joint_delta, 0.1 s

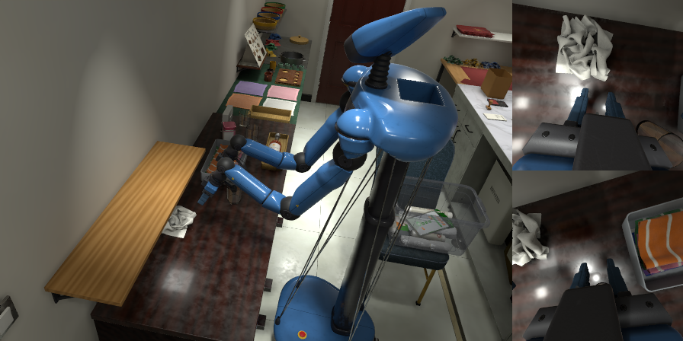R joints -14 23 90 -6 -88 13, 646 -98 133, 44 0 -90, 0 -100 0, 35. L joints -14 23 90 -6 -88 13, 646 102 132, 44 0 -90, 0 -100 0, 34. Torso joints 789. Base. Camera 189 1382 1247, 14 -81 -57, -97 -23 7

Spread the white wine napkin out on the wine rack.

R502499501502500498500 L498501499498500502500 B496547511
